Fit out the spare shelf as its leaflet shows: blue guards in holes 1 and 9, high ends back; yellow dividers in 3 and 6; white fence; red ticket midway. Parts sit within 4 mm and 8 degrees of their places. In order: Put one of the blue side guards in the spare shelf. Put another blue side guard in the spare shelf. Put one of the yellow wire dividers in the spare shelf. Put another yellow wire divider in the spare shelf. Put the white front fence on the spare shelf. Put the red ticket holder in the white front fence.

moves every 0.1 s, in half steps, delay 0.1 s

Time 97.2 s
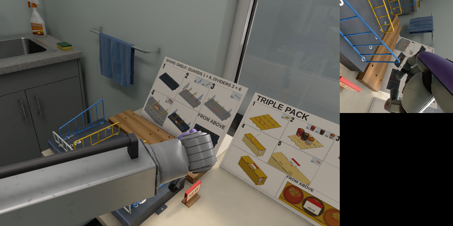C532 R530619381549576542436499577005t518530604i518565605m507536586r492532578l482532570e503578329

R513582495499474498500
R507572496500484500500
R501554497
R499536498
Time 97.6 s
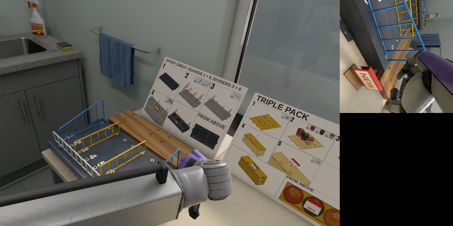C532 R532634381544576548427499568005t518530604i518565605m507536586r492532578l482532570e510591329

R499524498
R499514498
hold
hold
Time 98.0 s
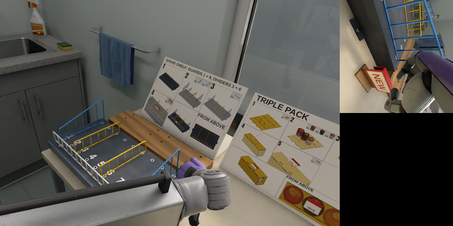C532 R532638381544576548427499568005t518530604i518565605m507536586r492532578l482532570e510594329

hold
R496504498
R496512498499498498500
R496522498
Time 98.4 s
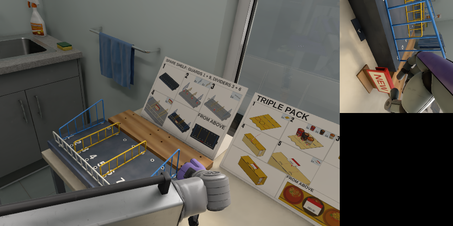C532 R532639381544576548427500568005t518530604i518565605m507536586r492532578l482532570e510595329

R498524497497498499500t500502500i500499500
R498520497t500505500i500496500
R499512498i500496500
Rt500501499i500498499
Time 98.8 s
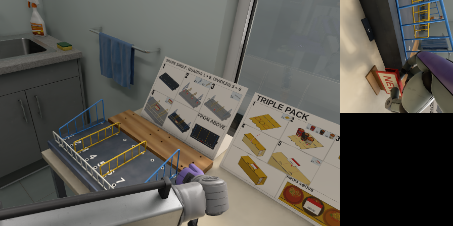C532 R532644381543577547426501567000t518534604i518562605m507536586r492532578l482532570e510599330

Rt500498500i500499500
Rt500501500i501497499
Rt500503501i501496500
Rt500504500i501495499
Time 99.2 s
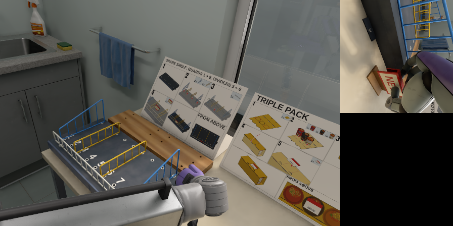C532 R532644381543577547426501567000t518535604i519559604m507536586r492532578l482532570e510599330

Rt500504500i500496499
Rt500500499i500499499
Rt500502498i500497498m500499498r500499497l501500498
Rm500498496r500499496l501499496
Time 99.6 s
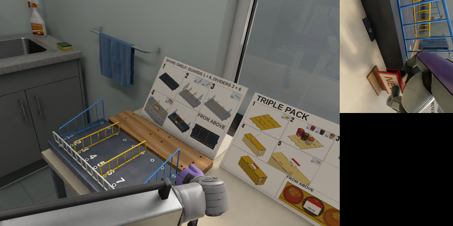C532 R532644381543577547426501567000t518536604i519558604m507536586r492531578l482532570e510599330

Rt500503498m500498496r500499496
Rm500498496r500499496l501499496
Rt500502499m500498496r500499496l501500496
Ri501496498m500499496r500499496l501500497
Rm500499496r500499496l501500498
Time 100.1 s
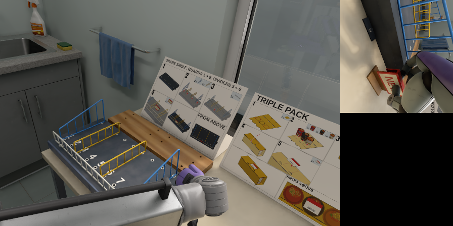C532 R532644381543577547426501567000t518537604i519558604m507533580r492530572l483531564e510599330

R499492498
R499484498m500500497r500500497
R499472498
R499462498
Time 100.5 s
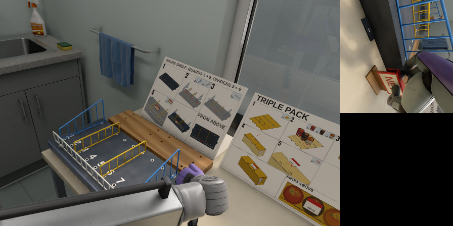C532 R532642381543577547426501567000t518537604i519558604m507533576r492529569l483531562e510597330

R496444498
R496426498500502500500
R492408498500510500500
R483400498501522502500
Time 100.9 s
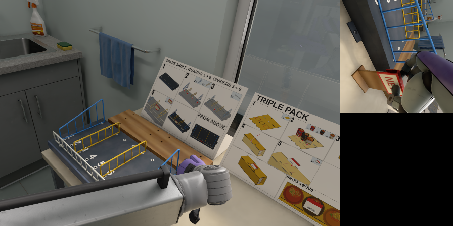C532 R531628380545577546428501569000t518537604i519557604m507533575r492529569l483531562e508585330

R471406498503532501500
R462418498502538499500
R452436497502540499500
R440450495500540500500
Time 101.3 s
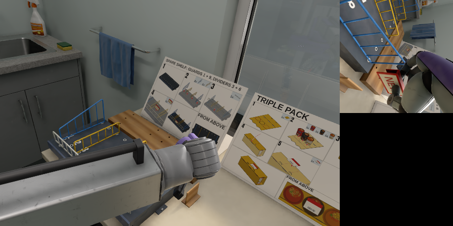C532 R525611380554577534447500585000t518537604i519557604m507533575r492529569l483531562e492571329

R430466494500540500500
R424480495502540499500
R421490494501540497500
R421498494499540498500
